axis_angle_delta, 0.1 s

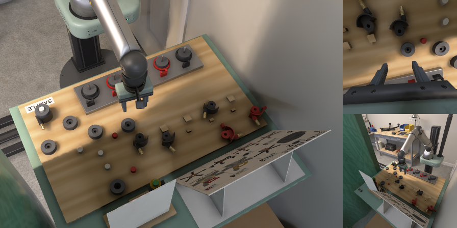R 618 -72 902, 0 0 -100, -18 -98 0, 59. Camera 1214 -358 1988, -41 30 -86, 49 87 7

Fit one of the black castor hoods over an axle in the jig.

position: 4.7 2.7 -0.2; rotation: 0.00 0.00 -1.00 3.0
